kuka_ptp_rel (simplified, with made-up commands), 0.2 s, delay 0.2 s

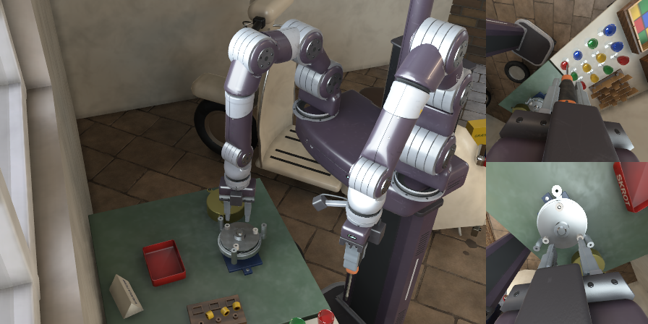R joints -8 34 32 111 -3 3 -39, 354 -146 133, 0 0 -100, 77 -64 0, 44. L joints 16 -2 27 117 0 38 99, 336 269 336, 0 0 -100, 91 42 0, 30. Torso joints 839. Base. Camera 979 790 1246, -44 -64 -63, -83 56 0

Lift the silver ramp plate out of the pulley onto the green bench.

R: PTP_REL {A1 -0.09, A2 -0.07, A3 0.14, A4 -0.39, A5 1.45, A6 0.64, A7 -1.63}
L: PTP_REL {A1 0.11, A2 0.00, A3 0.01, A4 0.00, A5 0.04, A6 -0.01, A7 -0.15}
L: GRIP(20.4)
